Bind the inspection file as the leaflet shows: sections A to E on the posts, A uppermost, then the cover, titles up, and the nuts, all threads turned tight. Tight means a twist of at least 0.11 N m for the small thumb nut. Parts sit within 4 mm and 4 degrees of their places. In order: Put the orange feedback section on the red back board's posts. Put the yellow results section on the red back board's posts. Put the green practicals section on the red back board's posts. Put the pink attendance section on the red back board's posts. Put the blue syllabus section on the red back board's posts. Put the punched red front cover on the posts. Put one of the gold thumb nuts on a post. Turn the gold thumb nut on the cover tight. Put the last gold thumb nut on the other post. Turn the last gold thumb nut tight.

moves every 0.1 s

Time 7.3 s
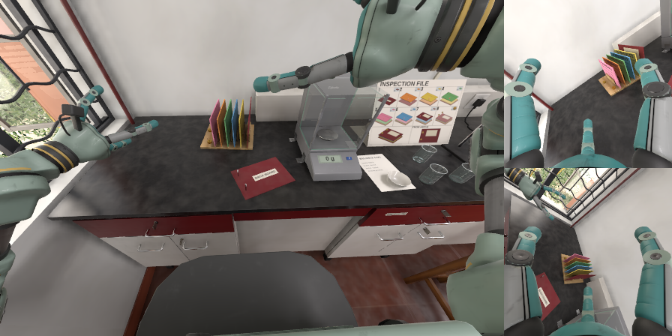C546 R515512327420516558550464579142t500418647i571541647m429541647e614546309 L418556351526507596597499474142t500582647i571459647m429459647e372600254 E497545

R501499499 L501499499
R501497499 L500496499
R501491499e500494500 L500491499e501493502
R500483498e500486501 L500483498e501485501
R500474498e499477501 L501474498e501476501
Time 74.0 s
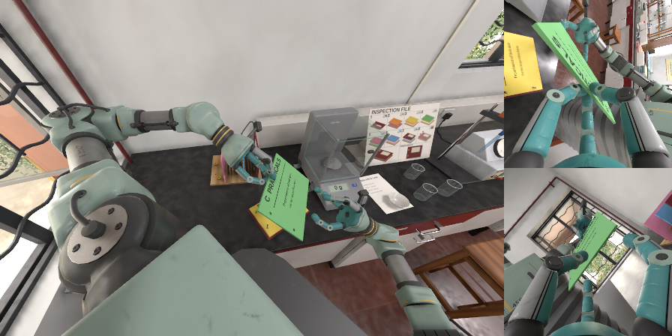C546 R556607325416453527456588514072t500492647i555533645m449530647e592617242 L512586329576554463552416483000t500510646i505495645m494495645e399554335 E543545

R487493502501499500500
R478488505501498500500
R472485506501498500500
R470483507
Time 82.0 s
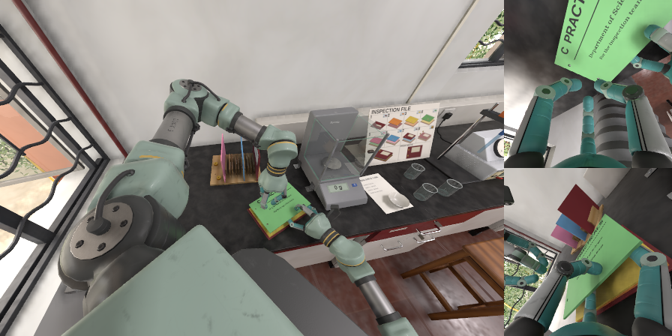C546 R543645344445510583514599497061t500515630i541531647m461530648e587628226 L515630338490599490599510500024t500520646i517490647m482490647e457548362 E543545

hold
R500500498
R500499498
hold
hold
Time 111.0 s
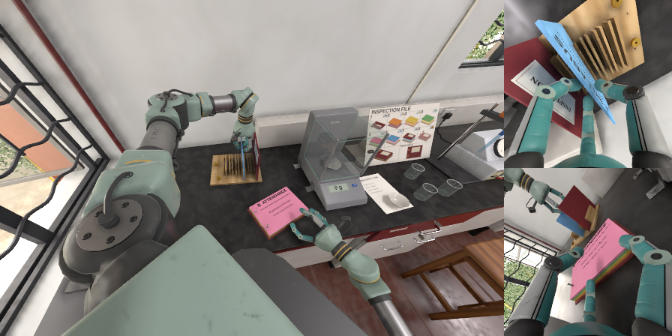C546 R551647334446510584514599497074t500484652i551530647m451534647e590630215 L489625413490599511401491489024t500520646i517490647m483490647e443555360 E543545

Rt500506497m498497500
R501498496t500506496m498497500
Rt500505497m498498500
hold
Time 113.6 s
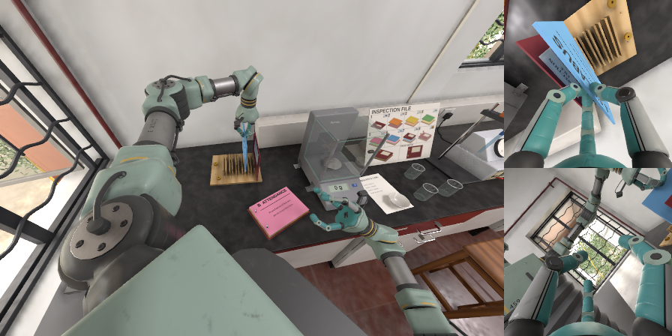C546 R554607325416453528456588515068t500492647i551529647m449530647e592618240 L493606413490599511401491489000t500511646i504496646m494495645e445546360 E543545

L502431497500502501500
L504436497500505502500
L510450497500512504500
L518468497500521506500
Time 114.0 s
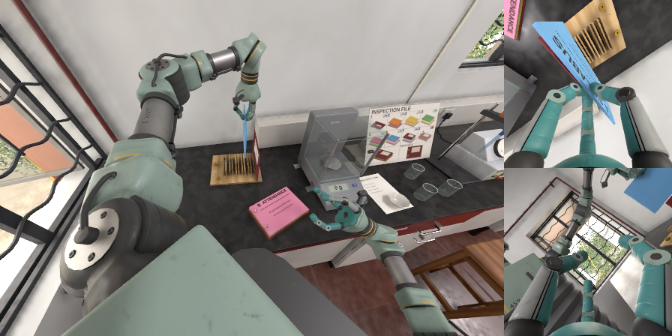C546 R554607325416453528456588515068t500492647i551529647m449530647e592618241 L494585413489599512401490494000t500511646i504496646m494495645e448535359 E543545

L524484496501529508500
L528495494502534509500
L529499492503537509500
L527500489503537509500
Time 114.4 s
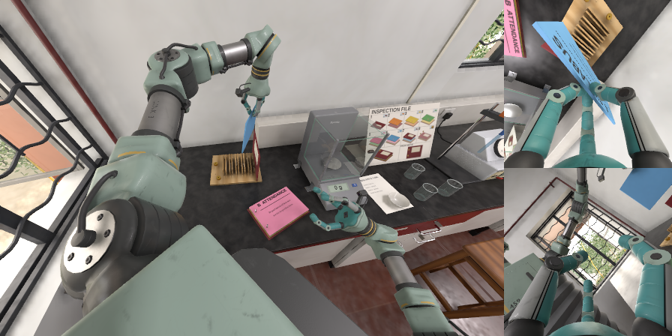C546 R554607325416453528456588515068t500492647i551529647m449530647e592618241 L502582412485597517406481529000t500511646i504496646m494495645e455531359 E543545

R499498497 L525500486504538509500
L523500484505538508500
L521501482506538507500
L519501481507538506500
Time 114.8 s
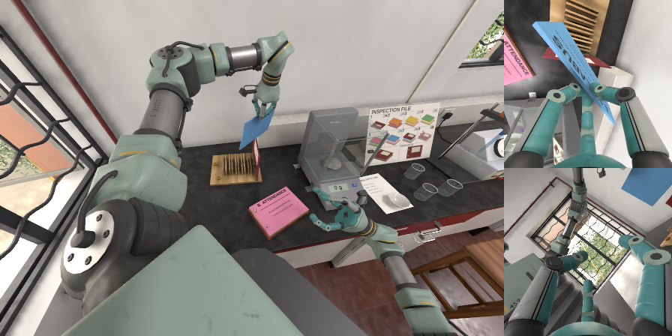C546 R554607325416453528456588515068t500492647i551529647m449530647e592618240 L510583409486595529429470564000t500511646i504496646m494495645e456530359 E543545

L516501479508537506500e489498498
L514501477508537505500
L512501475509537504500
L510501474509538503500
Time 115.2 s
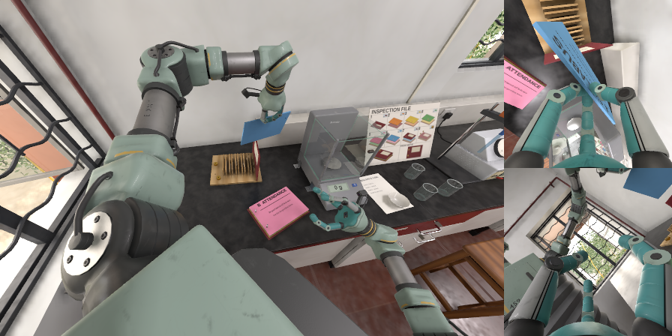C546 R554607325416453528456588515068t500492647i551529647m449530647e592618240 L516584403495591541464460584000t500511646i504496646m494495645e450530358 E543545

L507500473509538502500
L505500471509538501500
L503501470509538500500
L501501469510538499500
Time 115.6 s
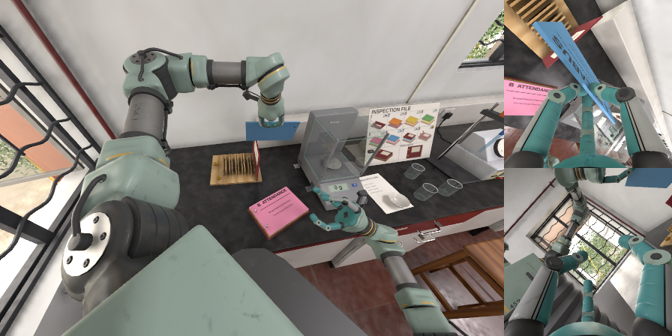C546 R554607325416453528456588515068t500492647i551529647m449530647e592618241 L518584394514586549502450587000t500511646i504496646m494495645e440533357 E543545

L499501469509538498500
L497501468509537497500
L496501467509537496500
L495501466508538495500
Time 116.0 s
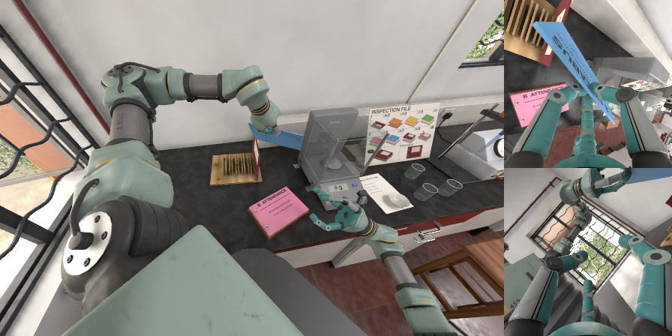C546 R554607325416453528456588515068t500492647i551529647m449530647e592618241 L519585384537580547536441573000t500511646i504496646m494495645e427539353 E543545

L494500465508538494500
L493501464507538494500
L492500461506538493500
L492500459505538492500
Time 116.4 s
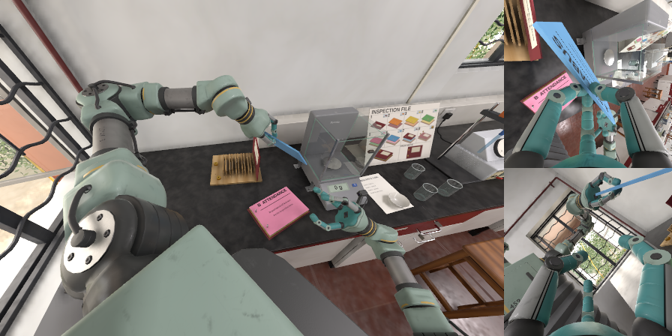C546 R555607325416453528456588515068t500492647i551529647m449530647e592618241 L518586373559574532558433547000t500511646i504496646m494495645e413546346 E543545

L491500457504538491500
L492500454504538490500
L492499451503538490500
L492499447501538490500
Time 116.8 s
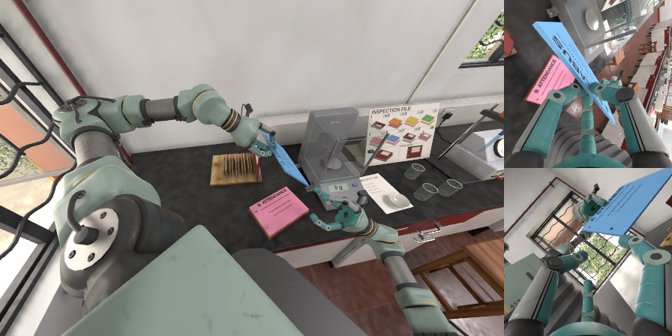C546 R555607325416453528456588515068t500492647i551529647m449530647e592618241 L515586358575566507565425516000t500511646i504496646m494495645e403552339 E543545

L492499443500538490500
L492499439499537490500
L493498442498533491500
L494498451498526493500
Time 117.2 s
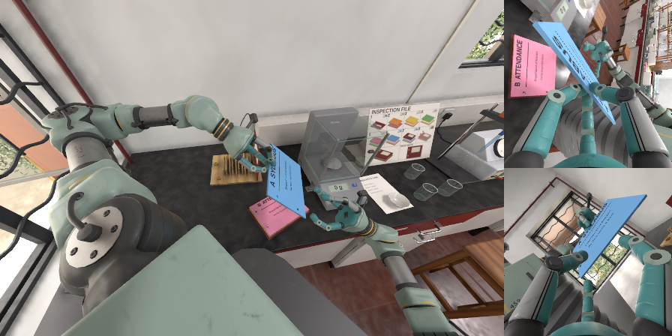C546 R555607325416453528456588515068t500492647i551529647m449530647e592618241 L513586338578558475557419490000t500511646i504496646m494495645e399554335 E543545

L496498465498518495500
hold
L499498491
hold
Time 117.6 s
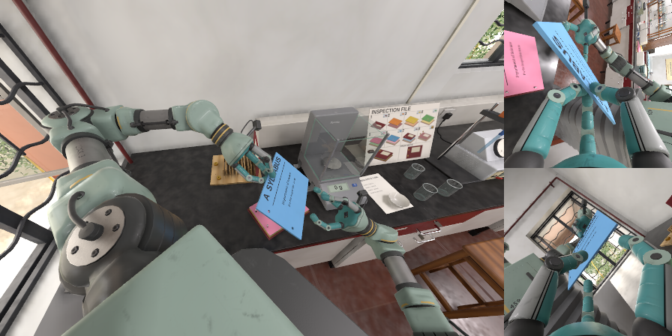C546 R555607325416453528456588515068t500492647i551529647m449530647e592618241 L512586330575554463552416483000t500511646i504495646m494495645e399554335 E543545

hold
hold
R494496500
R488492502500499500500
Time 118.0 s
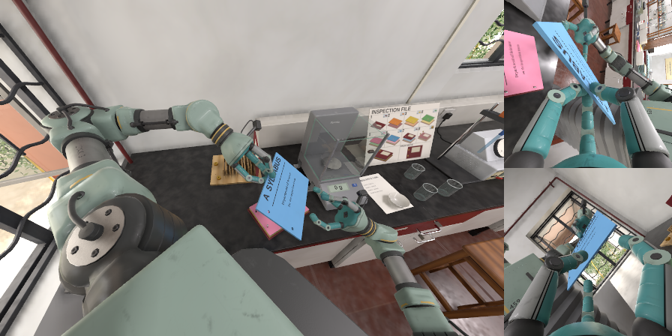C546 R554607326416453528456588515068t500492647i551529647m449530647e592618241 L512586330575554462552416483000t500511646i504495646m494495645e399554335 E543545

R479488505
R473484507
R470483507
R472483507
